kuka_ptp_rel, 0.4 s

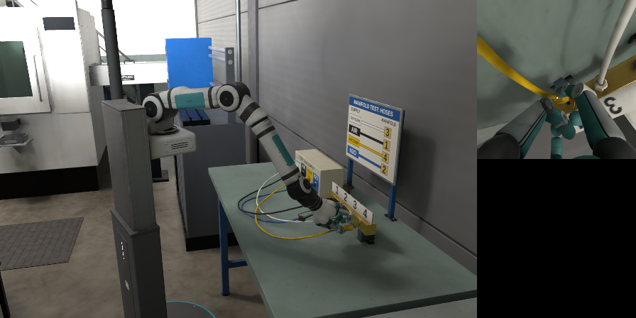R joints 62 74 72 -87 -27 54, 512 -601 62, 65 -24 -72, 67 -25 70, 39, tips 0 28 100, 11 -3 144, 16 21 108, -16 22 108, -11 -3 145. Torso joints 907. Base. Camera -529 -1546 776, 50 81 -30, 84 -53 -2

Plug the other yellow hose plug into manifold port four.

PTP_REL {A1 -0.31, A2 0.06, A3 -1.88, A4 -3.31, A5 0.23, A6 4.00}
GRIP(38.4)
